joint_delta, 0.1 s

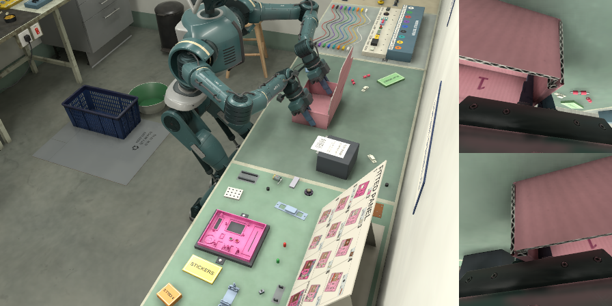R joints 87 36 -99 118 48 -79 90, 489 -107 24, 57 -1 -82, 2 100 0, 9. L joints 83 36 -92 116 47 -82 83, 499 103 35, 57 -1 -82, 2 100 0, 9. Torso joints 281. Base. Camera 790 -1419 1082, -34 66 -67, 91 40 -6

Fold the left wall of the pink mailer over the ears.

R493500493500485505504497 L501495503496506499500497 B500500500
